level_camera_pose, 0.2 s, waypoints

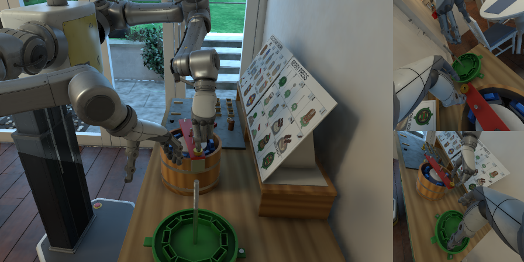R -101 406 542, 0 100 0, 78 0 63, 104, tips 9 -10 133, 25 112 135, 6 113 135, -11 113 131. L 14 446 716, 0 100 1, 1 -1 100, 26, tips 14 -22 134, 16 -80 135, 7 -47 80, -11 -44 71. Base. Camera 1463, 1 50 87, 100 -2 0
R475602386500600500578500563104t500500500i500500500m500500500r500500500 L504612429500600501501499600026t500500500i500500500m500500500r500500500 B500500500

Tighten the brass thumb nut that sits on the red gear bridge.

L503610429500600500467500594026
